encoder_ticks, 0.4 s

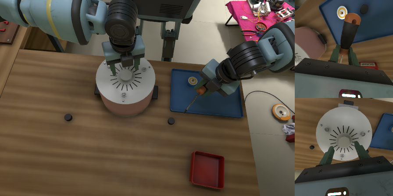R joints 115 31 -91 121 -87 89 -112, 383 -90 188, 0 0 -100, -36 93 0, 64. L joints 112 54 -99 122 92 -69 32, 410 180 136, -1 -25 -97, 57 80 -21, 26. Torso joints 447. Base. Camera 718 -32 730, -40 4 -92, -7 100 7
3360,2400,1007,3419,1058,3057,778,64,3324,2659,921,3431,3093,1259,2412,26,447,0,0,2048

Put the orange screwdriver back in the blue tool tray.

3360,2400,1007,3419,1058,3057,779,64,3321,2670,875,3422,3052,1224,2116,12,447,0,0,2048
